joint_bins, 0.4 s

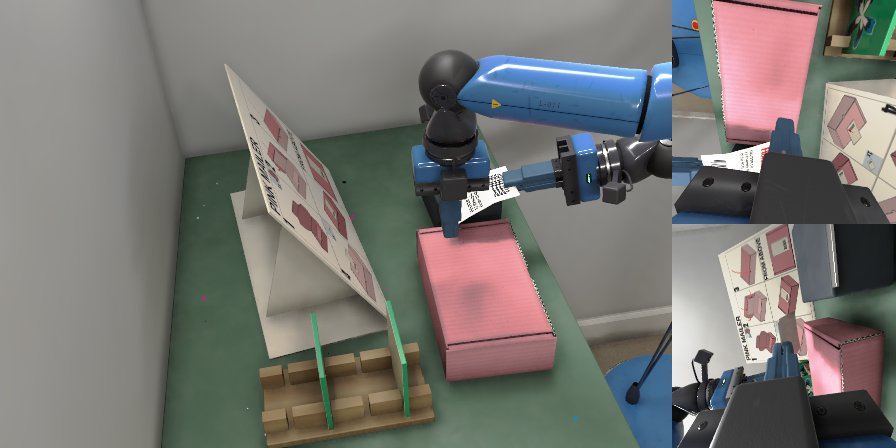R joints -39 -17 86 86 48 17, 462 -118 137, 97 -17 -19, -19 0 -98, 0. L joints -25 33 59 0 -93 110, 579 -17 156, 0 0 -100, 100 -9 0, 0. Torso joints 820. Base. Camera 750 745 815, -1 -77 -64, -99 10 -10

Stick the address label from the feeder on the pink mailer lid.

94 175 90 159 164 108 0 128 128 127 128 128 128 1 128 128 128 128
